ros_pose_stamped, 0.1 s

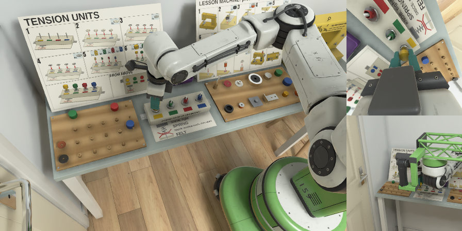R 564 -397 68, 0 0 -100, 44 90 0, 25. Base. Camera 722 42 704, -26 -49 -83, -95 30 12
pose: {position: {x: 0.5643, y: -0.3966, z: 0.0677}, orientation: {x: -0.227, y: -0.974, z: 0.000, w: 0.001}}
gripper: {position: 0.0251}
base: {forward: 0.0000, left: 0.0000, turn_left: 0.000}

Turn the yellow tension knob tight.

pose: {position: {x: 0.5644, y: -0.3966, z: 0.0684}, orientation: {x: -0.468, y: -0.884, z: 0.000, w: 0.001}}
gripper: {position: 0.0188}
base: {forward: -0.0002, left: -0.0001, turn_left: 0.000}
